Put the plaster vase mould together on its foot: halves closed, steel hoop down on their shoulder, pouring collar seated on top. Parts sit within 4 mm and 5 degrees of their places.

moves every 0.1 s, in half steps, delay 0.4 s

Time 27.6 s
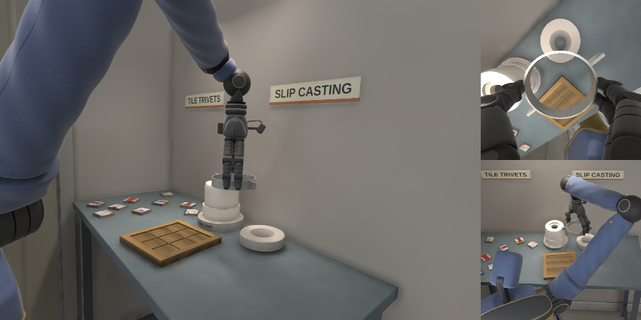C507 R492536449501600499497499400120t500427677i515570679m485569679e463437343

R486516586503506500500e533518577
R489520561503506500500e540530553
R494518531e546536527
R498514510503502500500
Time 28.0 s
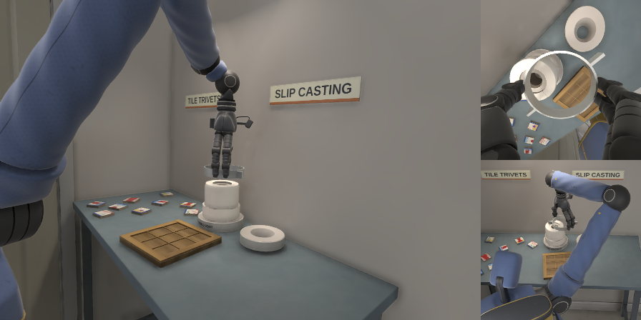C507 R485535472500600499491499400120t500427677i515570679m485569679e465435364

R500504503503502500500
hold
hold
hold
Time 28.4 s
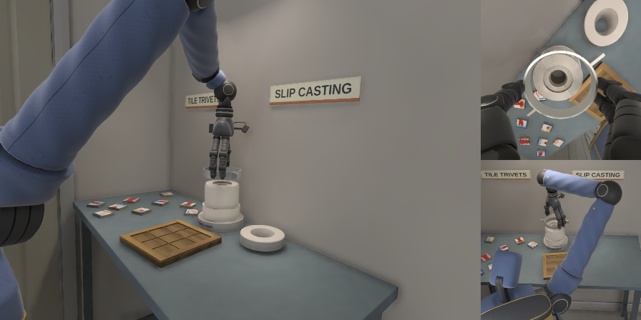C507 R484540483500600499488499401120t500427677i515570679m485569679e472439371

R499502499
R497508500
R497514500
R497516500
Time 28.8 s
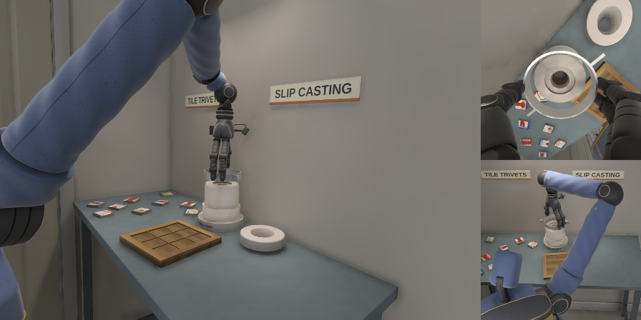C507 R484540483500600500487500401120t500427677i515570679m485569679e472440371

R497518500
R496518499
R496522499
R499526499
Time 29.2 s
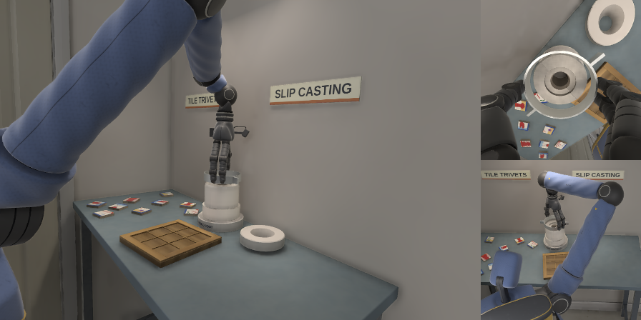C507 R484543483500600500487500401120t500427677i515570679m485569679e474441372

R499534499
R499542499
R497544500
R497542500
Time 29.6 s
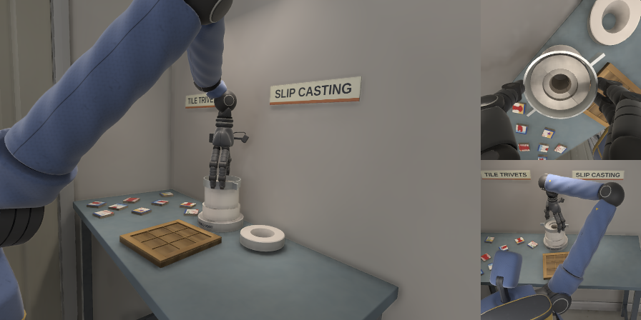C507 R484549483500600500487500401120t500427677i515570679m485569679e476444372

R497534497
R497524497
R497512497e518520502
R497506500e516516502
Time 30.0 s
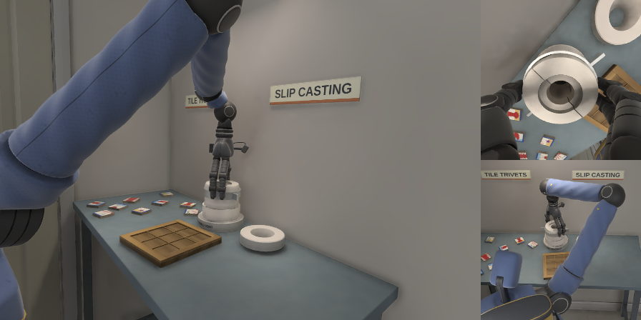C507 R484558483500600500487500401120t500427677i515570679m485569679e480447374

Re508510503
R497498500
hold
hold
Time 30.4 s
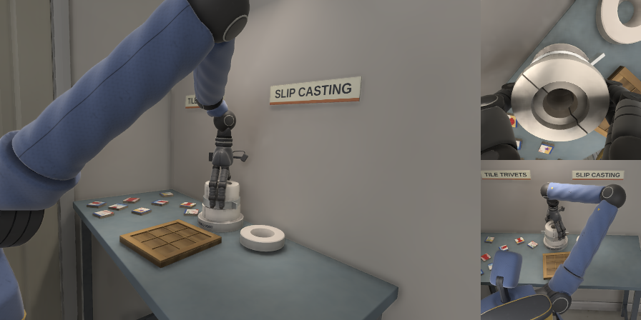C507 R484564483500600500487500401120t500427677i515570679m485569679e483450374

Rt500511502i500492501m500491501
Rt500501500i500500501m500500501
R497496497t500499500i500502500m500502500
R497492497t500498500i500503500m500503500
R499484499t500497500i500503500m500503500
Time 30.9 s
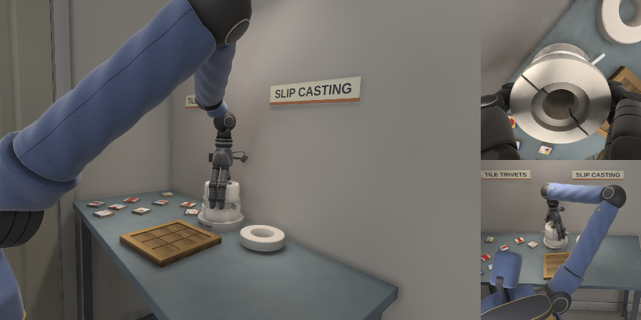C507 R484564483500600500487500401123t500426677i515571679m485571679e483450374

R497470500t500493500i500508500m500508500
R497448500t500485500i500515500m500515500
R496426499t500488500
R496404496t500494499i500507499m500508499
R497396489t500499500
R496408462
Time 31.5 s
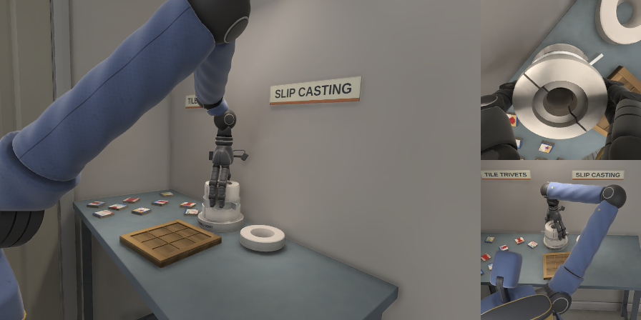C507 R484560483500600500487500401136t500419677i515578679m485577679e481448373

R499434434500498500500i500501500
R517472411
R538502404499496501500
R556520406497496500500e495508426
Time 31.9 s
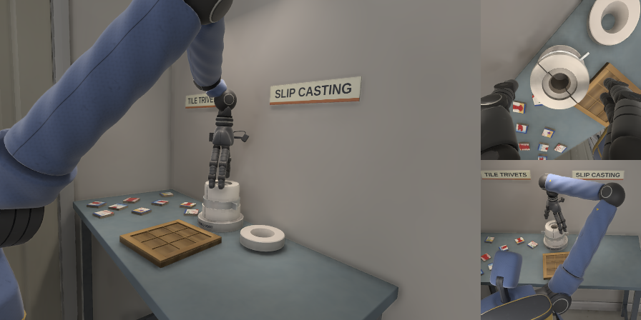C507 R484541482500600501487501401152t500410677i515588678m485588678e472440368

R566522413497496500500e488502436
R575518422499496499500
R586520433499496499500
R594528450499496499500
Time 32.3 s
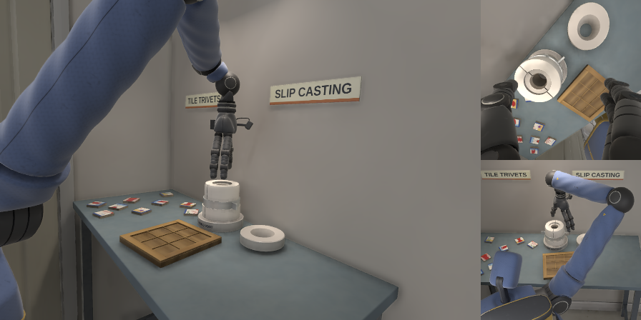C507 R489537464499600501489501401152t500409677i515589678m485588678e471442350

R589540471499496499500
R561568488497496497500
R531592495499496496500
R510596499500496497500
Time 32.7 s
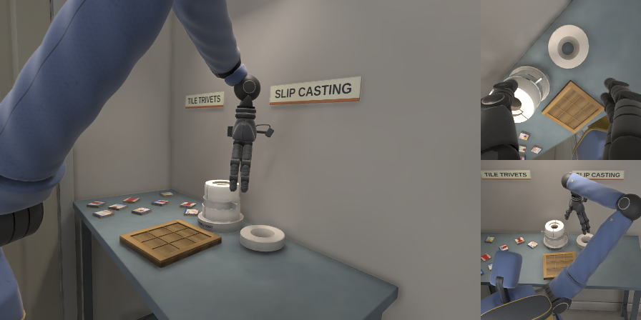C507 R506542448499600501492501400152t500409677i515589678m485588678e472445341

R503580497500496497500
R499556499
R497532500
R497512500
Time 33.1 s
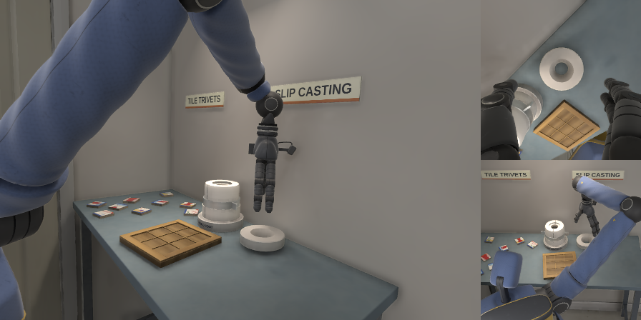C507 R517557445499600500495500400152t500409677i515589678m485588678e480453341

hold
hold
hold
R497504500t500505500i500495500m500495500
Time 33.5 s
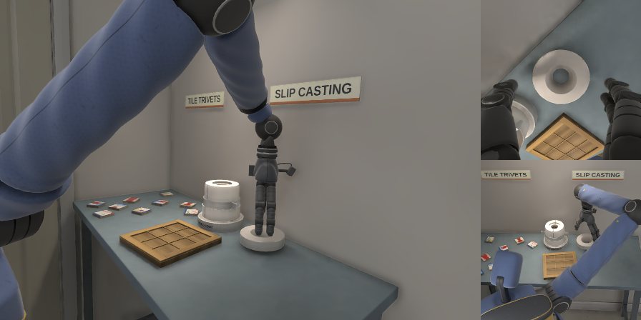C507 R518568445500600500496500400152t500409677i515589678m485588678e484457342

R499512499
R499528499i500496500m500495500
R499538499t500503500i500496500m500495500
R499540499t500503500i500496500m500495500
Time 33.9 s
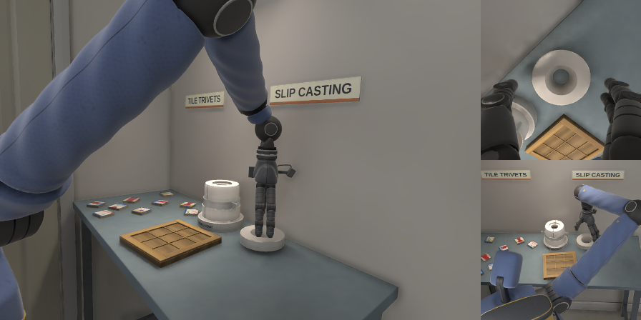C507 R517569445500600500496500400152t500411677i515587678m485587678e484457342

R499532499t500503500i500496500m500495500
R497524500t500503500i500496500m500495500
R497516500t500503500i500496500m500495500
Rt500503500i500496500m500495500
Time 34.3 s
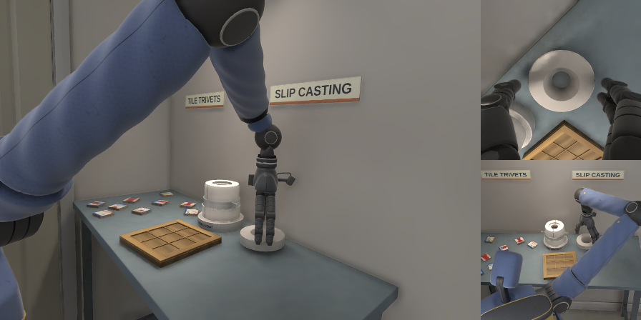C507 R518577445500600500496500400141t500416677i515581679m485579678e487461342

Rt500503500i500496500m500501500
Rt500503499i500496499m500501500
Rt500504499i500496499
Rt500504500i500501500
